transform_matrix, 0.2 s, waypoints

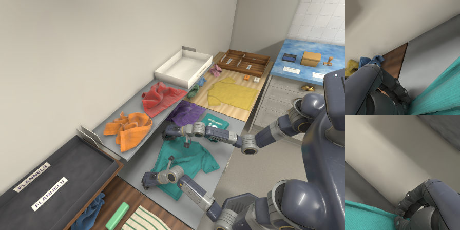R 684 23 131, 45 12 -88, 85 23 47, 0, tips 17 44 122, 22 57 126, 4 53 124, -12 50 122, -27 53 109. L 647 267 27, 24 10 -97, -88 -40 -26, 0, tips 13 -47 122, 21 -51 124, 4 -55 125, -12 -49 122, -27 -51 109. Base. Camera 250 497 978, 43 -56 -71, -84 -54 -8
right matrix: -0.259 0.852 0.455 0.684 0.966 0.231 0.118 0.023 -0.004 0.470 -0.883 0.131; gripper: 0.000; thumb: 0.017 0.044 0.122; index: 0.022 0.057 0.126; middle: 0.004 0.053 0.124; ring: -0.012 0.050 0.122; little: -0.027 0.053 0.109
left matrix: 0.417 -0.877 0.237 0.647 -0.909 -0.404 0.104 0.267 0.005 -0.259 -0.966 0.027; gripper: 0.000; thumb: 0.013 -0.047 0.122; index: 0.021 -0.051 0.124; middle: 0.004 -0.055 0.125; ring: -0.012 -0.049 0.122; little: -0.027 -0.051 0.109
base: 0.000 0.000 0.000

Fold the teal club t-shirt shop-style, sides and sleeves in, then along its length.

right matrix: -0.257 0.852 0.455 0.692 0.966 0.230 0.116 0.023 -0.006 0.470 -0.883 0.126; thumb: 0.017 0.056 0.117; index: 0.021 0.046 0.121; middle: 0.004 0.052 0.123
left matrix: 0.417 -0.876 0.243 0.650 -0.909 -0.403 0.108 0.270 0.004 -0.266 -0.964 0.030; thumb: 0.017 -0.057 0.118; index: 0.020 -0.045 0.122; middle: 0.004 -0.050 0.123
